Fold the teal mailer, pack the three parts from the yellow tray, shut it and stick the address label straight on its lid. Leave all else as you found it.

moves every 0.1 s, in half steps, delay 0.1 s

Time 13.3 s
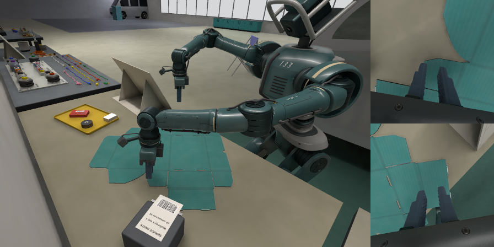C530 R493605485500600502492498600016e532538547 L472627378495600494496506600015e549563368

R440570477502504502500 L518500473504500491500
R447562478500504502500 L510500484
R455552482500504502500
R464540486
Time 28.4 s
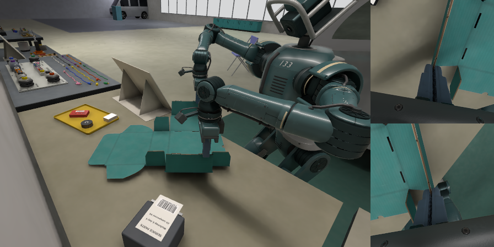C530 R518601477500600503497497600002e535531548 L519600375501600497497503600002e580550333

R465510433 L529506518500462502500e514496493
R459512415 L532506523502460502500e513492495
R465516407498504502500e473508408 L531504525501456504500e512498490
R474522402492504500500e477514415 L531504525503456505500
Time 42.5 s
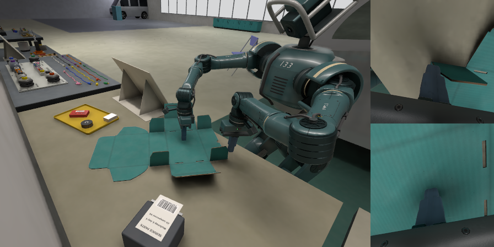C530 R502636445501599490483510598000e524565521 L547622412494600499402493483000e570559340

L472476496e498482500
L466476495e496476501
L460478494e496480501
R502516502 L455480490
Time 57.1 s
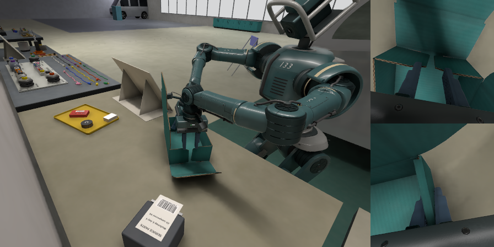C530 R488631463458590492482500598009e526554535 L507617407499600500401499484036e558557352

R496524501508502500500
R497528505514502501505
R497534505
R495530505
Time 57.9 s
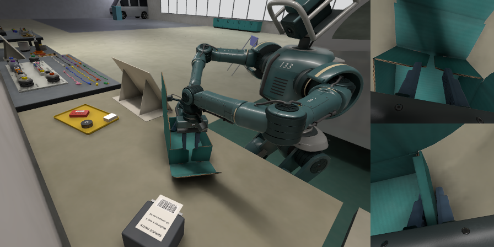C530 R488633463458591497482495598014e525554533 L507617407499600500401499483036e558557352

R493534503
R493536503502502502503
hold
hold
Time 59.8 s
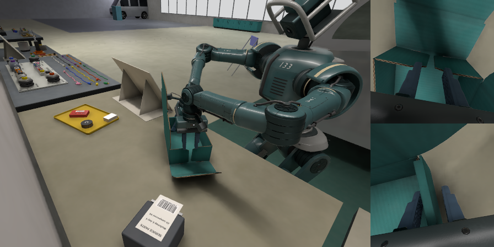C530 R488632463459591493483500599032e526554535 L507617407499600500401499483035e558557352

R500516500 L502464480501518506500
L502476472502528511495
L503488466501534513500
L506492462501534513496
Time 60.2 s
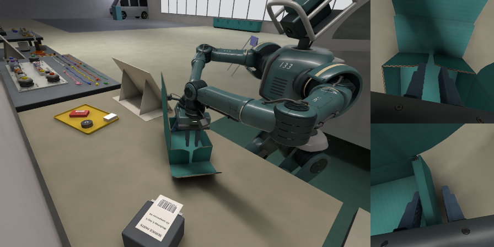C530 R488633463459591493483500599032e526555535 L508611403496600501400496496022e562554347

L506494462501534513500
L504496464501534513495
L504498464501534513500
L506498462501534513496
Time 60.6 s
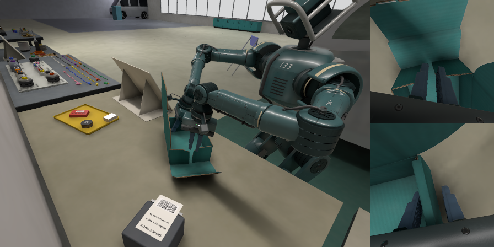C530 R488633462459591493483500599032e526555535 L510609395486599504404485522013e571554339

L506502462501536513500
L506504462501536513500
L506506462501534513500
L506508462502534511492
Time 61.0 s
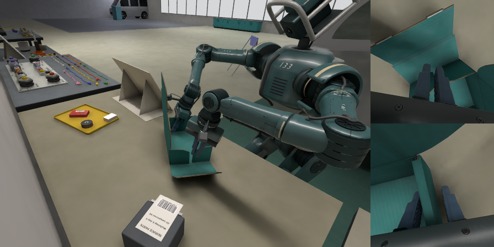C530 R488633462460591493483500599032e526555535 L511609386478597510415476547008e581556333

L506510462502534511500
L506510462501534513500
L506510464501534513500
L504508464501534513500
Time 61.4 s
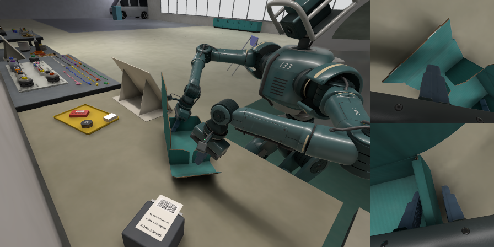C530 R488633462460591493483500599032e526555535 L513611378472594517433468566000e592558328

L504508462501534513500
L506508462501536513500
L506510464501536513500
L506510464501534513500
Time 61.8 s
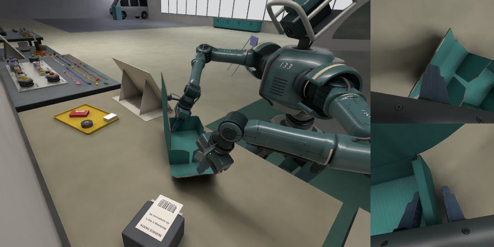C530 R488633462460591493483500599032e526555535 L514612370468591526456462581000e600559325

L506508462501534513500
L505506466499530512500
L502504480501518506500
L499504494500508502500
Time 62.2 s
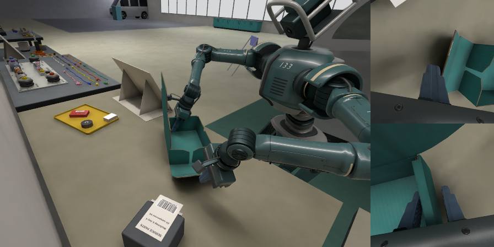C530 R488633462460591493483500599032e526555535 L516614362467588534481458589000e606559324

hold
hold
hold
hold
L497518512504498499500
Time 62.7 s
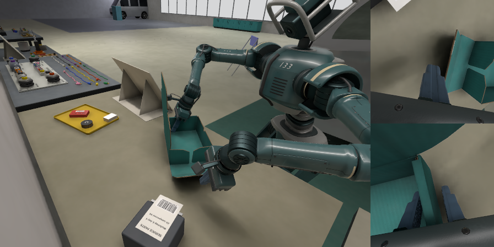C530 R488633462460591493483500599032e526555535 L516614361467588535485458589000e607560324

L497534524506498499500
L496544528506498501500
L496544530506498501500e489506502
L496546530508498502500
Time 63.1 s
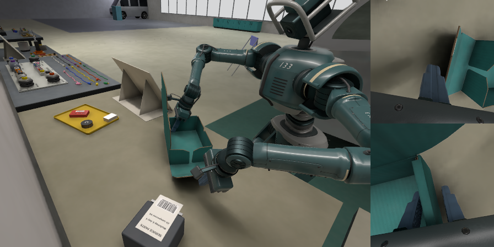C530 R488633462460591493483500599032e526555535 L515620365467586538484455588000e605561324

L496540528508498502510
L496528526504498501508
L494510527502500500506
L494496527
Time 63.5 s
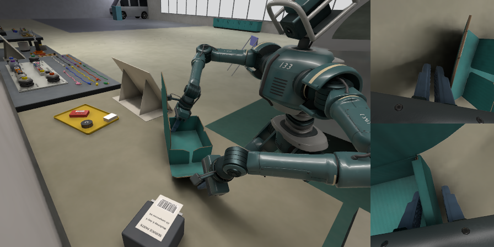C530 R488633462460591493483500599032e526555535 L515628371465584542483451585009e603563325

L492484527500500500514
L492474529500500498500
L491470531501502494517
L490468535503506488500
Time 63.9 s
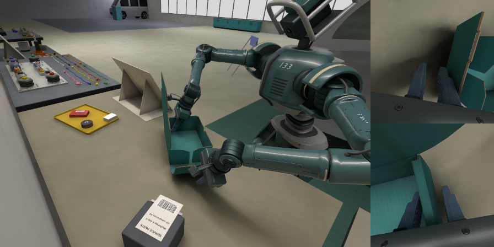C530 R488633462460591493483500599032e526555535 L513625377466584542483450585020e600563326

L490472535504510482522
L490478539504512480500
L489484541504512480522
L488488545504510482500
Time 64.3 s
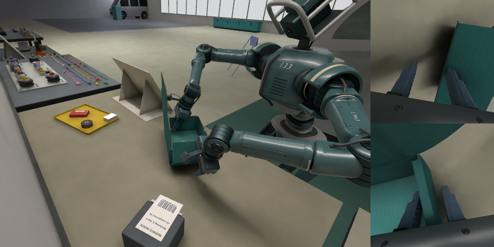C530 R488633462459591493483500599032e526555535 L512618385479586546483450585050e591562328

L488492547503508486515e455494521
L488494547502504492500
L488494547
L488500547
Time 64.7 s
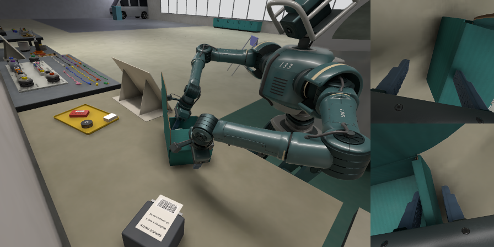C530 R488633462459591493483500599032e526555535 L510616395490587549483450585074e581562333

L488504545
L489506543490500498500
L491506543478500495500
L492506537471500494500
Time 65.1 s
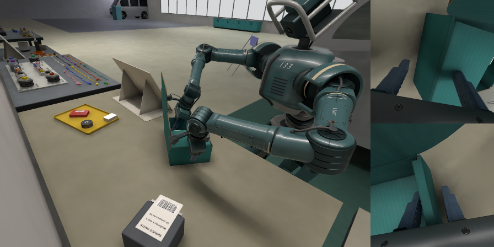C530 R488633462459591493483500599032e526555535 L508616404491588547483452586074e575562337

L494506527465500492503
L493504521465500492503e445468547
L494506517466500495500
L492516509469500503496
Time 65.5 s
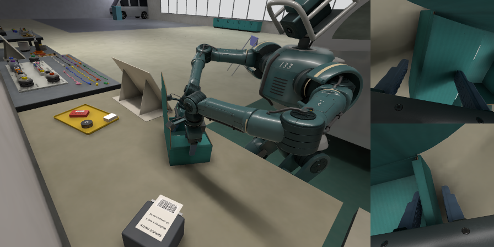C530 R488633462460591493483500599032e526555535 L506617411495597524481475595077e563556346

L488528499470498514488
L483532494473498521500
L482532490477498524490
L478530487484500525500
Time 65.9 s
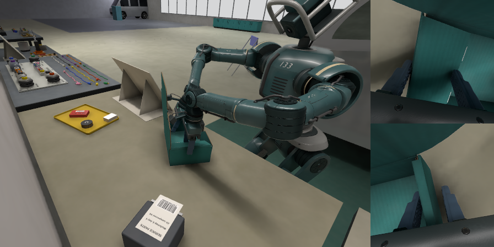C530 R488633462459591493483500599032e526554535 L504621412487599502480495598065e557553353

L474528486492500527486
L475526484495500525500
L479522485495500522490
L481520484497500516486
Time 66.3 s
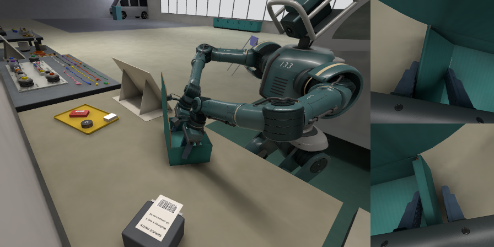C530 R488633462459591493483500599032e525554535 L500627409468594494480500598043e558555352

L483518484497500512478
L487518485
L491518486498500502490
R500514502 L494516489498498502491
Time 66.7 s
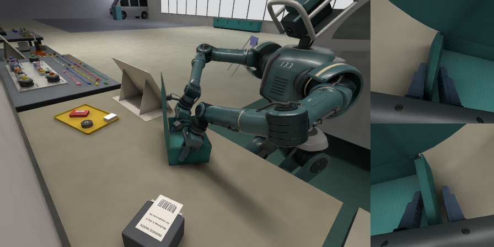C530 R488633462459591493483500599032e525555535 L497629406459591493481499598018e559557350

L494516490498498500492
L495520495498498500500
L495526497498498500496
L497524497498498500497
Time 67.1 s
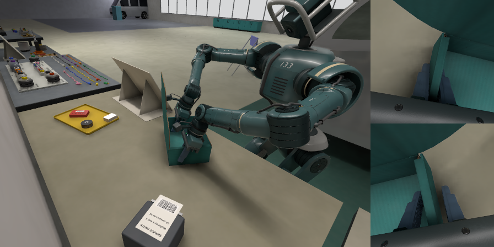C530 R488633462459591493483500599032e525555534 L497630405458591493481499598010e560557350

L497524497
hold
L497520497498498498497
hold
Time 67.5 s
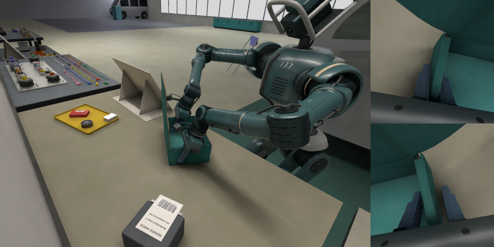C530 R488633462459591493483500599032e525555534 L497631404457590492481499598009e560558349

hold
L497524495493498494500
L497528493487498495505
L497534493487498495500
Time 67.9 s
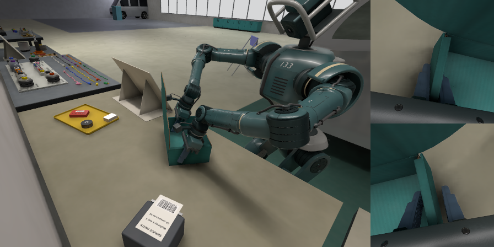C530 R488633462459591493483500599032e525555534 L497631404457590492481500598009e560558350

L497534493
L497532495
L497534495
L497536495
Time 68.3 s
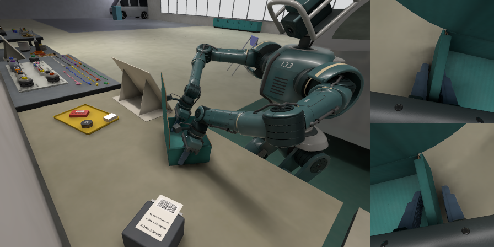C530 R488633462459591493483500599032e525555534 L497633404459590488482505598014e558558352

L495536495
L495536495
L495538495496496501503
hold
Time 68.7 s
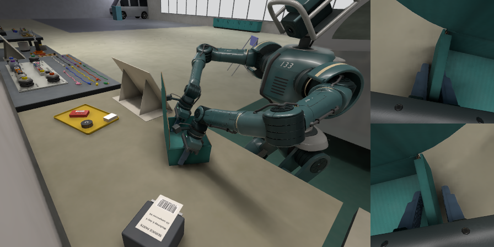C530 R488633462459591493483500599032e525555534 L497633404460591488482505598014e558558352

L495540495
hold
hold
hold
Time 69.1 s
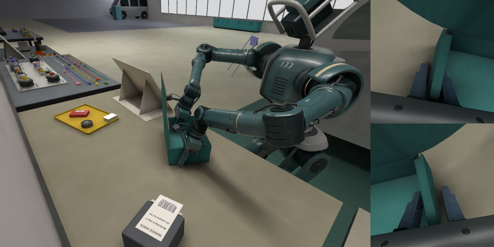C530 R488633462459591493483500599032e525555534 L497633404461591488481505598017e558558352

hold
L495528497499498504504
L494516499501498504515
L492504500503498505500
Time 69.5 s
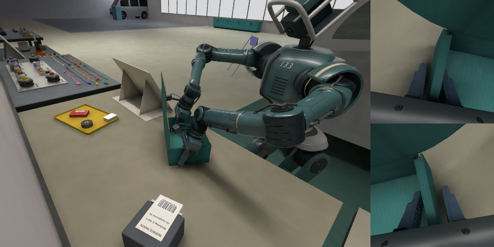C530 R488633462459591493483500599032e525555534 L497633404461591489482503598024e558558351

L492494500505498505500
L492494500
L496498501502498502500
hold
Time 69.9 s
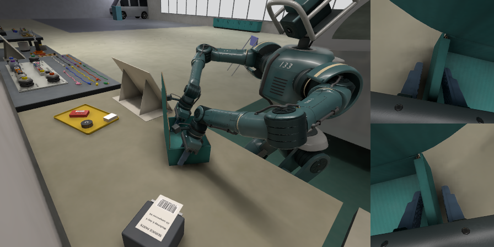C530 R488633462460591493483500599032e525555535 L496632404459591492481500598032e559558350

hold
R496504499500496502485 L500502500500500500485
R495494497500494502476 L502502500500500500476
R492490498 L502498500
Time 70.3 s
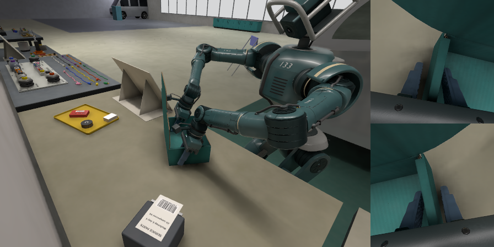C530 R487632462460591492481500598024e525554535 L496632404459591492480500598027e560558350

R496492499 L502496500
L500496500
R501496494 L500496500
R496486491500496500500 L499486496500496500500e498486500
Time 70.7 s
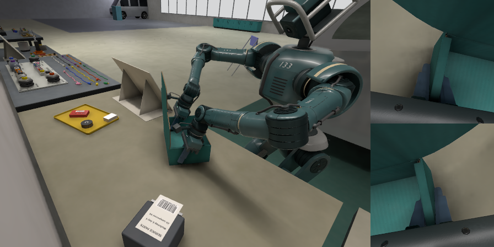C530 R487631462459591492481500598009e526554535 L497631404459591492481500598009e560558350

R487476485500492500497 L500476490500490500497
R476480470500486500500 L503480478498480500500
R463490455500480500500 L503490468498470500500
R454496447500474500500 L504498462498464500500
